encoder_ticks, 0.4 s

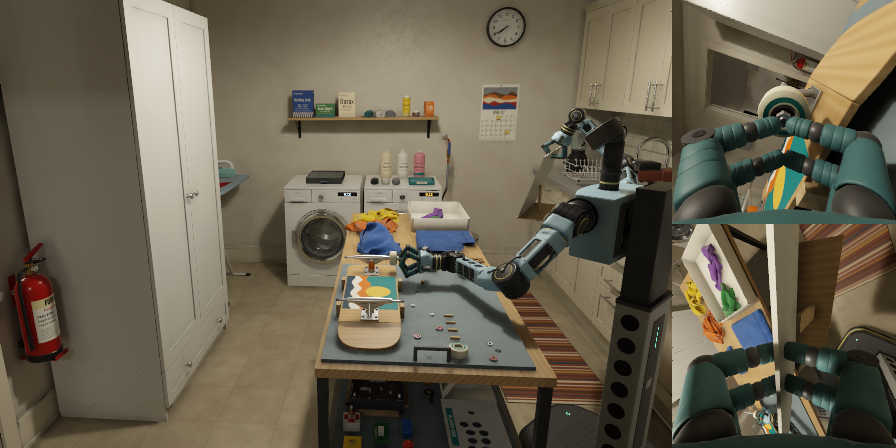R joints 118 67 -70 80 -85 111 -1, 483 -418 411, 42 13 -90, -86 -27 -44, 0, tips 19 -7 107, 19 5 107, -19 6 108, -19 -7 108. L joints 14 49 -29 96 -42 -68 112, 585 487 100, 71 70 0, 22 -22 -95, 3, tips 19 9 109, 19 -10 109, -19 -6 108, -19 6 108. Torso joints 690. Base. Camera -633 1809 738, 74 -62 -26, -65 -76 -1
3388,2811,1252,2956,1077,3307,2042,0,19,-7,107,19,5,107,-19,6,108,-19,-7,108,2209,2604,1720,3144,1567,1273,3324,3,19,9,109,19,-10,109,-19,-6,108,-19,6,108,690,0,0,2048

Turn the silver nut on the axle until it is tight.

3388,2809,1252,2954,1076,3307,2041,0,19,2,99,19,-7,97,-19,-8,95,-19,9,90,2324,2693,1573,3166,1665,1209,2632,0,19,3,104,19,1,101,-19,1,102,-19,-1,102,689,0,0,2048
